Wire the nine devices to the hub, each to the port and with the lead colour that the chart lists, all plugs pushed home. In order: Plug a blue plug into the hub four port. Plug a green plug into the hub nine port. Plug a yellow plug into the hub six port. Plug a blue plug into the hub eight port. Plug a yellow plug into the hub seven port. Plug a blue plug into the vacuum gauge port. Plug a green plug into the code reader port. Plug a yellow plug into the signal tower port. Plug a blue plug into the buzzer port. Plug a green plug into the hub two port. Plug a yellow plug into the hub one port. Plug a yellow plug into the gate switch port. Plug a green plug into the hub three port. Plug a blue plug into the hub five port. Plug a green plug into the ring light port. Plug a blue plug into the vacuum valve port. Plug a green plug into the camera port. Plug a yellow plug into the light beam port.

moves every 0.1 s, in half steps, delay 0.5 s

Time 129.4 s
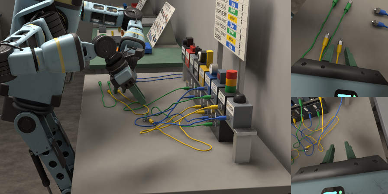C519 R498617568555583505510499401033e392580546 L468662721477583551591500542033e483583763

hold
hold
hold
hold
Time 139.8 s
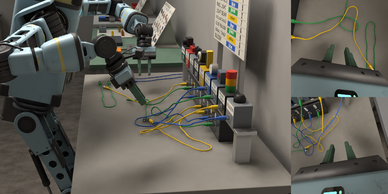C519 R498617568555583505510499401033e392580546 L497642722498584446400500503033e457573814

L448500509500588500500
L448502509500586500500
L448502509502586499500e536494449
L451502509502586499500e535490448
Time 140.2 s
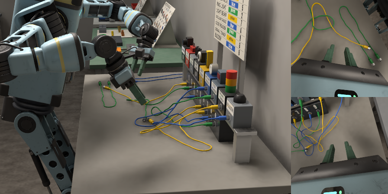C519 R498616568555583505510499401033e392580546 L486642724466583456421501562033e462576809

L451506509500584500500e532496447
L449514510501582502500e527502448
L453534513502572499500
L460552512500556500500
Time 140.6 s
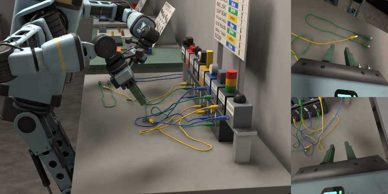C519 R498617568555583505510499401033e392580546 L474642726446583486476501597033e469578800

L471556510500532500500
L486548507500512500500
L495528503
L498510501
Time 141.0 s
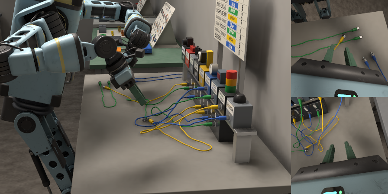C519 R498617568555583505510499401033e392580546 L463644728448583521539501592033e476577789

hold
hold
L487500513500502500485
L474502525502506499500
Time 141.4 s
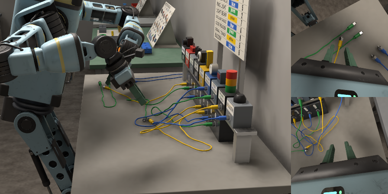C519 R498617568555583505510499401033e392580546 L457655730456583535563500578033e477583783

L469502529501508497500
L474502525499506498500
L484502516
hold
